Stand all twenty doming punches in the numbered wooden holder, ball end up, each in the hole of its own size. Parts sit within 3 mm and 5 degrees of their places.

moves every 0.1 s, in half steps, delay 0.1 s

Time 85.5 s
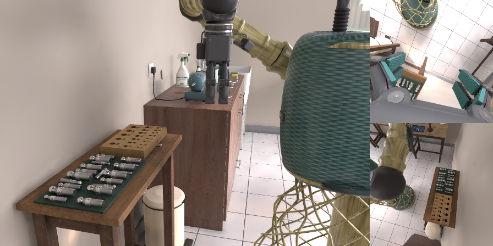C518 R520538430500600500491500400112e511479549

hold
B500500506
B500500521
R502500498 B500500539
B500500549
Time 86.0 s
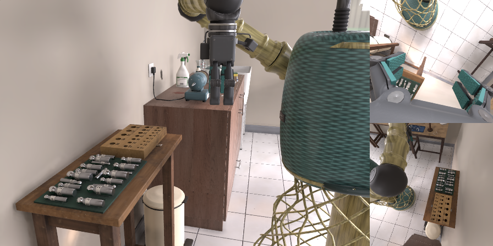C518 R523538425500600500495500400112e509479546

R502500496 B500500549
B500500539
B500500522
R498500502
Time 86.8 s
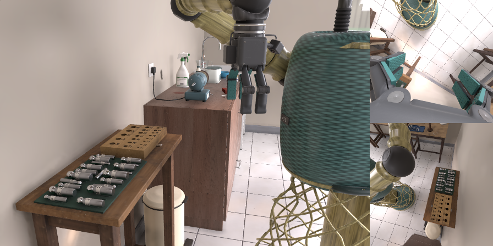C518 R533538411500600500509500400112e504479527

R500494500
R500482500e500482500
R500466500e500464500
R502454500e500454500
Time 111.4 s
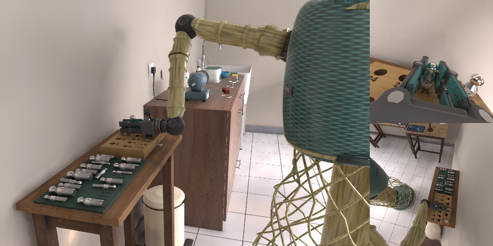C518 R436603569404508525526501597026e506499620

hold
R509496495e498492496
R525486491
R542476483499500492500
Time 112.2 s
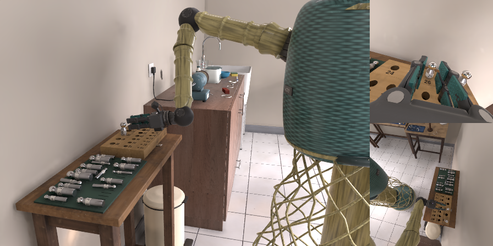C518 R447597564406522525525501597031e510490623

R496504445490500463500e499456478
R494502445490500463500
R494502445490500463500
R494502445490500463500
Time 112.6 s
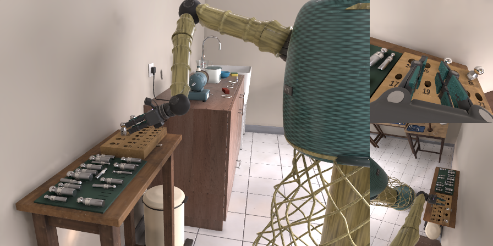C518 R446598552415548522525500597031e510481619

R492502445488500462500
R492502445488500462500
R494502445490500463500
R493500443490498465500
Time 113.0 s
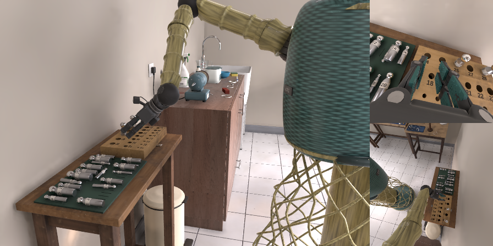C518 R445599540432571518525500597031e509474612

R492502445490498465500
R492504447490500463500
R492504447490500463500
R492504447490500465500
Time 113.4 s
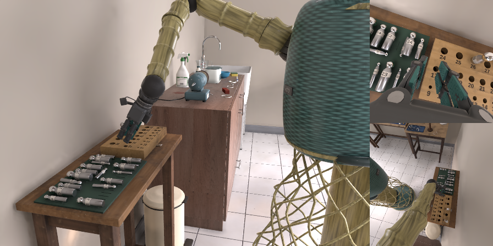C518 R444599528454588512525499597031e506469603

R492504445490500465500
R492506447490500463500
R492506447490500463500
R494508445490500465500
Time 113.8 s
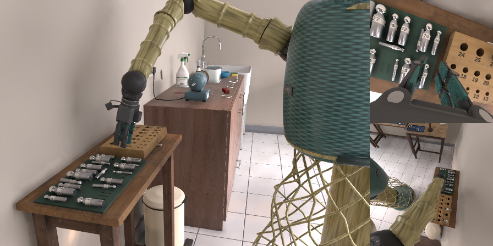C518 R442600516479598506524499597031e502472596

R495510443490500465500
R494514447490500469500
R494520451493500477500
R494518463497500488500
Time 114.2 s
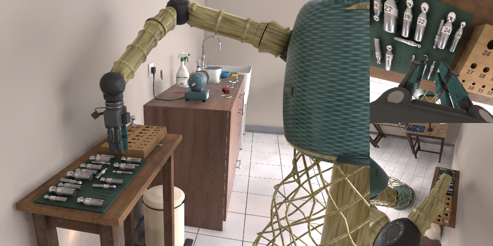C518 R441602504506600499524500597031e495483591

R498508482
hold
R502498500
hold
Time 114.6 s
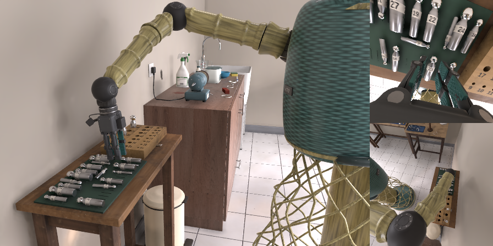C518 R440605500511599498524499597031e493488586

hold
R500500498
R500500500
R500500502
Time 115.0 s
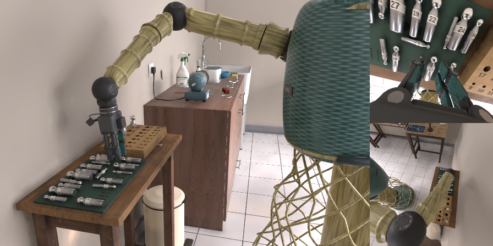C518 R440605499511599498524499597031e493488586

R500500502
hold
hold
R504512500500500504500
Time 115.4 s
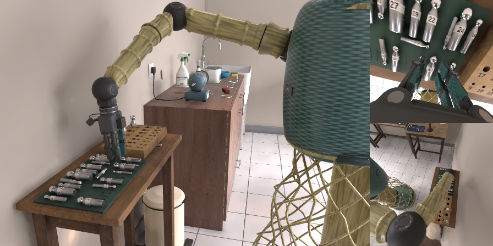C518 R440605500511599498524499597031e493488587

R506526503501502508500
R506534503501502508500
R504534500499500506500
R502532500
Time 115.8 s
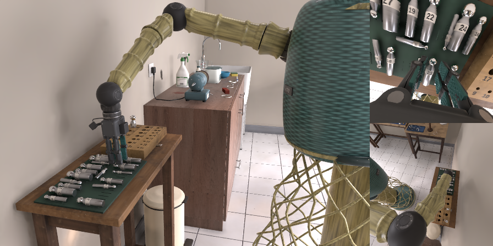C518 R441611500506600498525500597031e493488586

R500524500
R500516500
R502510498
R500504496
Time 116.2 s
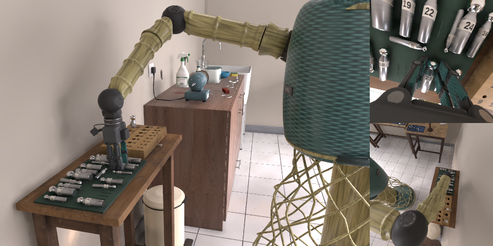C518 R441616500506600498525501597031e492491586

hold
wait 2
R502500500500500500469
hold
hold
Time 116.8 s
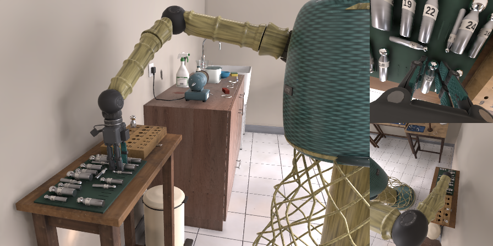C518 R441616500506600498524501597031e492491585

hold
hold
hold
R500488500
R498468500
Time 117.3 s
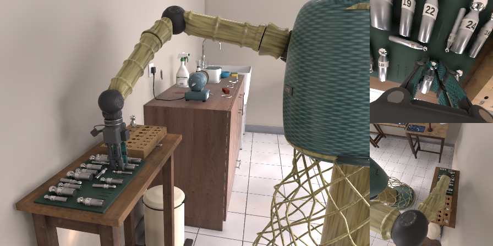C518 R441616500506600498524501597022e492491585

R501446510499500508500
R508432531498500520500
R510434550495500528500
R511452558494500532500
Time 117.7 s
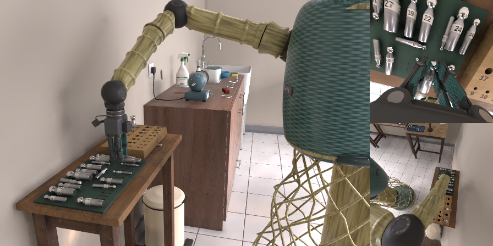C518 R442607503498600497524503597022e495483590

R513472562494498532500e547454566
R513478562496496534500e549464568
R515480566496496536500e548474570
R516482568498498534500e548488574
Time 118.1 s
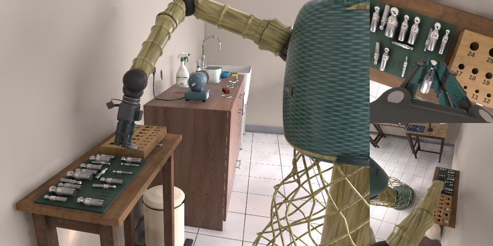C518 R444599516473596493521513597022e506472605

R516484568500498534500
R516488570502496534500
R516488570504496535500
R516490570506496535500
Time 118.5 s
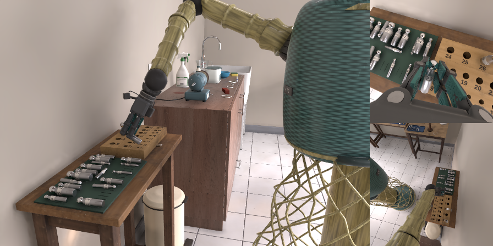C518 R447596531449585491514519597022e516473623

R514490568508498535500
R514492570510500535500
R516492572510502535500
R518492573512504536500
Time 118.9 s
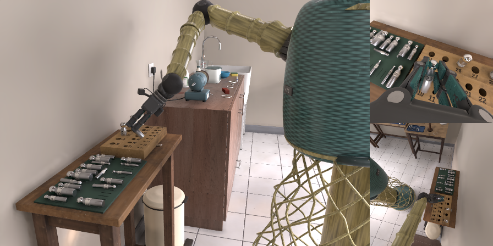C518 R449593547428569494508517598022e528483641

R516490570514506534500
R514492568514508534500
R514494568514510534500
R514496570514512534500e527540527
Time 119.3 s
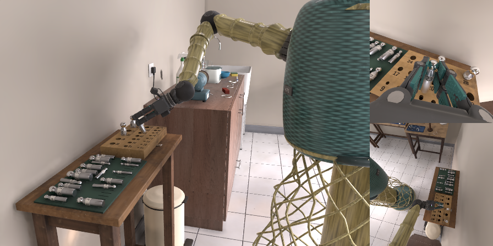C518 R453592563413549503509510599022e538495653

R514498568514512532500
R514498566514514532500
R516500568512516532500
R518504573510516531500
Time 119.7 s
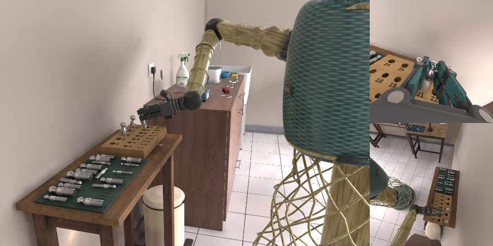C518 R456591578404525515516503599022e544503659

R516512568509514525500
R512522552506508515500
R506522533503504508500
R505510513
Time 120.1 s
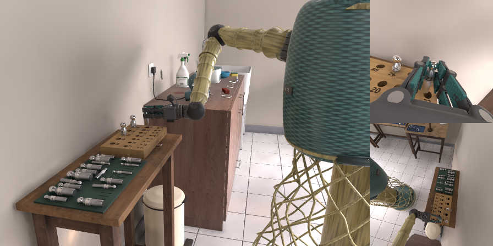C518 R459594593403507525525501597022e548510662

R502500502
hold
R500498500
hold
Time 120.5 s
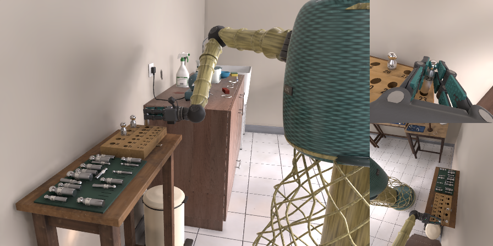C518 R459595595403505526526501597022e548511662

R500498498500500498500
R500498498500502496500
R500500498
R500504498500500500500
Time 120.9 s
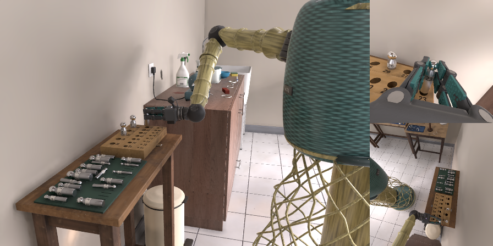C518 R459595595404507526526500596022e548511662

R502506498
R502506498
R500506498
R500504498
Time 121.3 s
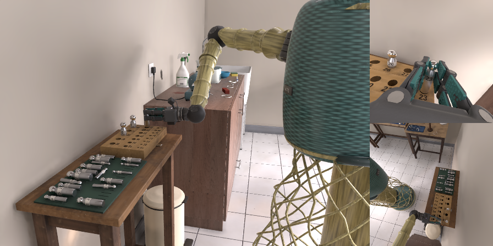C518 R459597595404507526526500597022e548511662

hold
hold
hold
hold
R502514500
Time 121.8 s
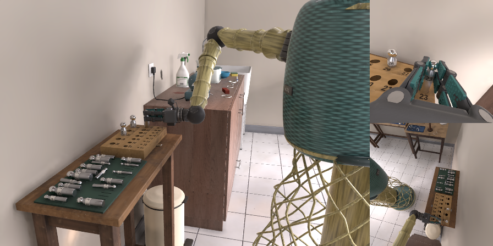C518 R459597595404507526526500597022e547512661

R502526500
R504532498
R504526498
R502514498
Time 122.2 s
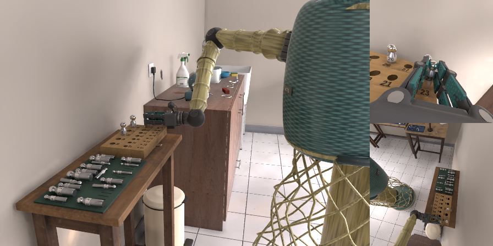C518 R459602595404506526526500596022e544514660

hold
hold
R504498498500500498510
R504498498500500498508
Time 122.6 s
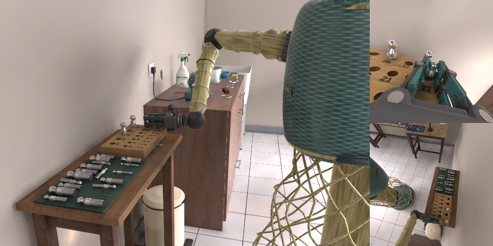C518 R459604595404507526526501596022e543515659

R502498496
R500500498500500500500
R502498498
R517490494
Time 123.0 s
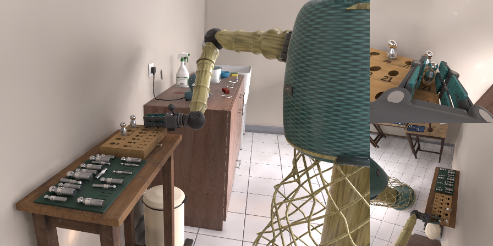C518 R459604595404507526526500596030e543515659

R534480486
R540472466499500494500
R532468445497498488500
R499478423494496481500e463476474
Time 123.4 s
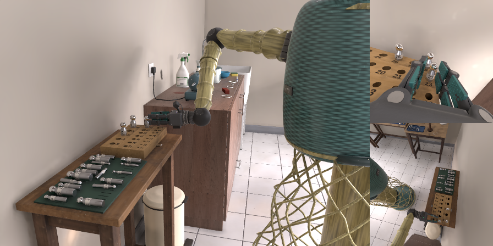C518 R466600590404511526526500597030e546514661

R468494410491496475500e433466454
R451500406489498471500
R451500406488498468500
R453500406488496466500
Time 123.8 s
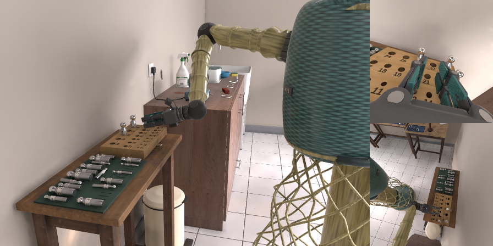C518 R460598571407530522524502597030e534508652

R451498404488496466500
R447500401490496467500
R449502404490496467500
R450500406488496466500
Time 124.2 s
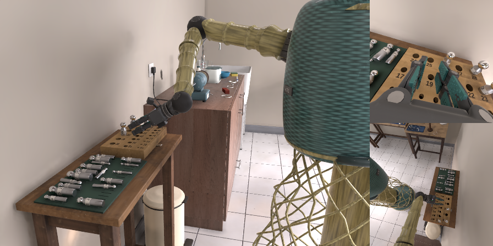C518 R449599550417554516522504597030e520500638

R452498408488496468500
R450500408488496468500
R447500405488498466500
R448500407490498467500
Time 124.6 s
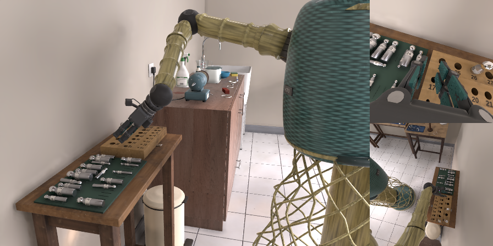C518 R438600529433573509521507597030e509493622

R450500408490496469500
R450502408488496468500
R450502408488498468500
R448502407490498469500
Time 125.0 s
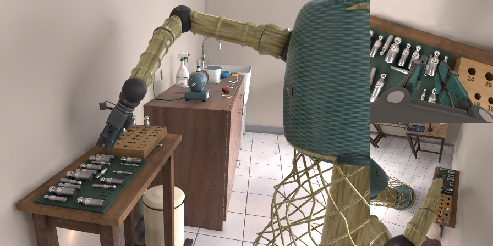C518 R427600509453588502522509597030e499490605

R448502407490496469500
R450504408490496467500e463550421
R450504412490498469500
R448506409490500469500
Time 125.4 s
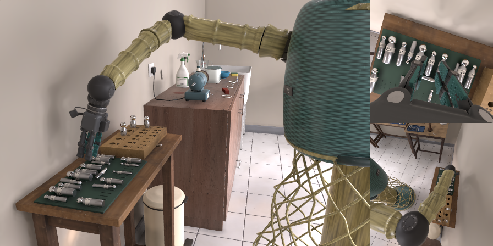C518 R416601488477597495522511597030e491496587

R448506407492498469500
R450508406493498473500
R452510410494498481500
R460512427495500489500
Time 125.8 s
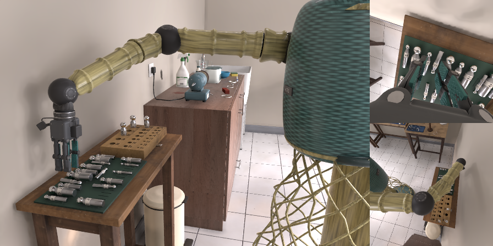C518 R405602468500599488523511597030e485511563

R472514448498500496500
R485508474
R495504491
R498498500
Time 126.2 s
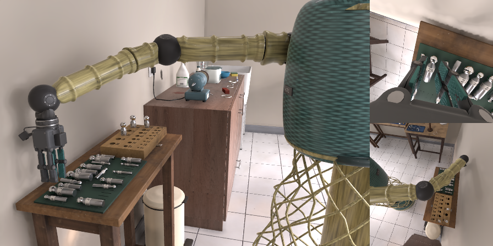C518 R400605459504599487523512597030e484519545

hold
hold
hold
R500512504
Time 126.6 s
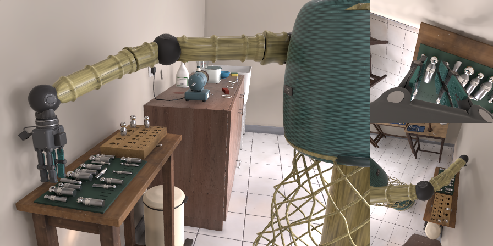C518 R400605458503599487523512597030e484519545

R497526506500502502500
R496536504
R496536502500502500500
R500532498
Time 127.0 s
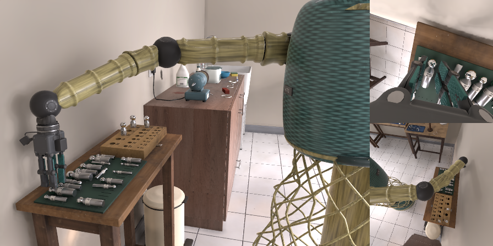C518 R399610459503599487524512596030e484521545

R500524498
R500516498
R500510498
hold
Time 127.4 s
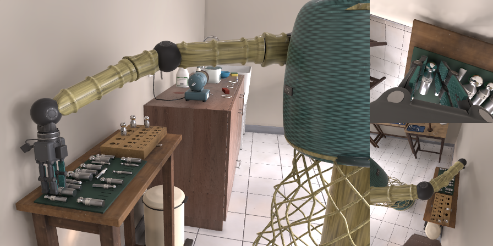C518 R399615459503599487525512596030e484525543

hold
R502500498
hold
hold
hold
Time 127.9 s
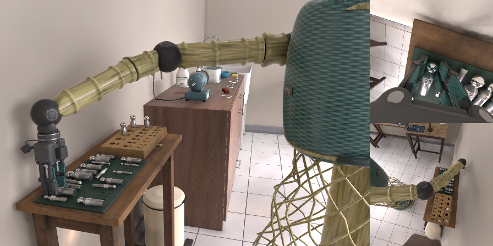C518 R399616459503599487525512596030e484525543

R500500500500500500470
hold
hold
hold
R500488500
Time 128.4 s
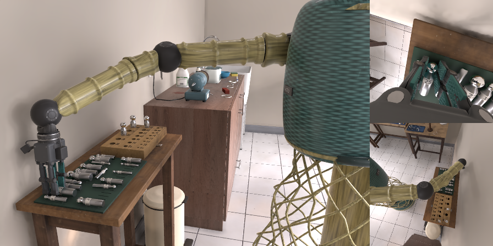C518 R399616459503599487525512596024e484526543

R500468502
R504446517501500508500
R516428540504500519500
R523430563507502527500
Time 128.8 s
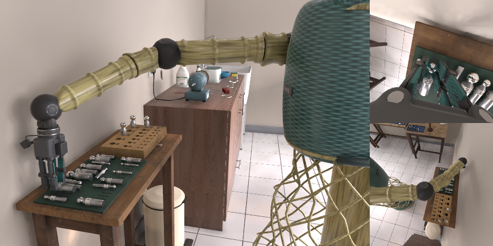C518 R399610460500599488524512596024e484521546

R524448571508502531500
R526466571508502533500
R526474571510502533500
R529476578512502534500
